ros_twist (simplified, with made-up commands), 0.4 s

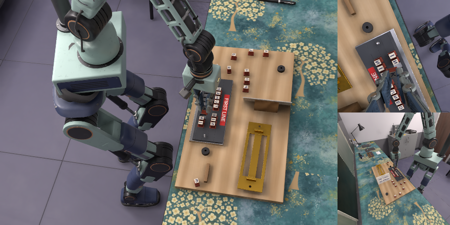R 342 -187 104, 1 0 -100, -91 41 -1, 13. Camera 319 -952 1270, -6 54 -84, 99 -5 -11

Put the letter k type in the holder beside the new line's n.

twist: {linear: {x: -0.014, y: 0.019, z: -0.056}, angular: {x: -0.01, y: 0.01, z: 0.30}}
gripper: {position: 0.009}
